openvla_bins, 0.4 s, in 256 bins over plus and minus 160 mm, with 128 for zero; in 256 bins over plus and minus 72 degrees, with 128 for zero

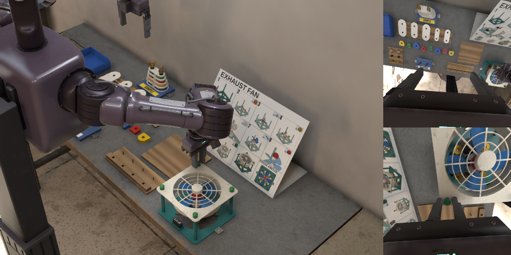R 23 116 1890, 0 76 65, -74 45 -51, 24. L -193 -342 1912, 1 76 65, 73 44 -52, 110. Base. Camera 1452, -1 -76 -65

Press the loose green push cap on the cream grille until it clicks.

127 124 124 128 128 128 55 128 128 128 128 128 128 255 128 128 128
